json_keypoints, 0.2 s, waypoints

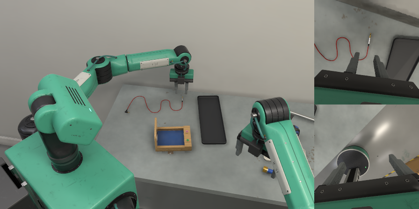R 476 -326 295, 0 0 -100, 0 -100 0, 110. L 764 228 82, -2 0 -100, 61 -79 -1, 36. Base. Camera -95 -530 1047, 50 54 -68, 71 -71 -5
{"right": {"points": [476.1, -326.5, 414.8, 475.9, -261.4, 294.8, 475.9, -391.4, 294.7]}, "left": {"points": [766.4, 228.7, 201.9, 781.8, 205.9, 81.7, 747.1, 250.5, 82.1]}, "base": [0.0, 0.0, 0.000]}

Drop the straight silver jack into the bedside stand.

{"right": {"points": [475.8, -326.4, 414.9, 475.6, -261.3, 295.0, 475.7, -391.3, 294.9]}, "left": {"points": [770.3, 231.5, 171.9, 786.7, 208.8, 51.8, 751.9, 253.3, 51.9]}, "base": [0.2, 0.0, -0.001]}
